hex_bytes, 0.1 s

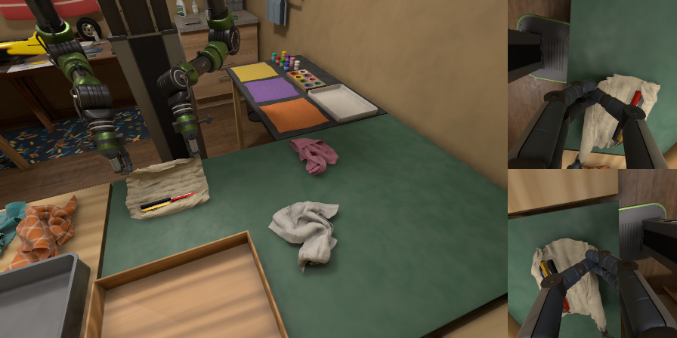R -443 515 536, 0 100 -1, -27 0 96, 0, tips 0 -3 144, 12 -1 145, -12 4 148. L -226 514 615, -1 100 0, 41 0 -91, 0, tips 0 5 144, 12 -3 147, -12 2 145. Base. Camera 600, -3 70 72, 100 4 0

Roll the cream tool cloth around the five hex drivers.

8097FA7FF800800800FFF8008008008008008008008008008078067F47FF8027F2FFF800800800800800800800800800800800800
